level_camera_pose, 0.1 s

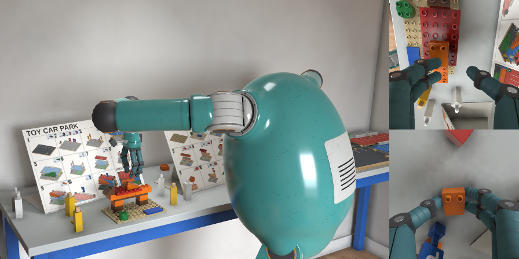R 292 694 2187, 0 100 -1, -22 -1 -98, 28, tips 0 -24 146, 12 22 147, -12 22 147. L -210 587 1672, -1 100 0, -59 -1 81, 36, tips 0 27 145, 12 -26 146, -12 -26 147. Base. Camera 714, 1 25 97, 100 -3 0
R573673797500600499478499402028t500500500i500500500m500500500 L447647668499600500441499581036t500500500i500500500m500500500 B500500500

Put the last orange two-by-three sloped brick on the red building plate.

R573673797500600499478499402013t500507498i500496499m500496499 Lt500501500
